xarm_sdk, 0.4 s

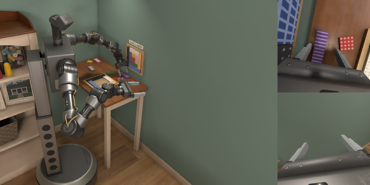R 469 -484 423, 100 -5 -7, -5 -100 -3, 110. L 673 393 39, 21 -31 -93, -93 -35 -9, 79. Base. Camera -68 -1647 1224, 35 76 -54, 93 -37 7
right.set_servo_cartesian([468.7, -483.8, 422.8, -156.8, -85.6, -25.9])
right.set_gripper_position(850)
left.set_servo_cartesian([673.1, 393.2, 38.6, -174.4, -21.0, -71.6])
left.set_gripper_position(607)
base.move(0.0, 0.0, 0.0)

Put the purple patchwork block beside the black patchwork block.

right.set_servo_cartesian([468.8, -483.5, 422.9, -156.9, -85.6, -25.8])
left.set_servo_cartesian([673.5, 392.2, 24.5, -174.2, -20.5, -71.6])
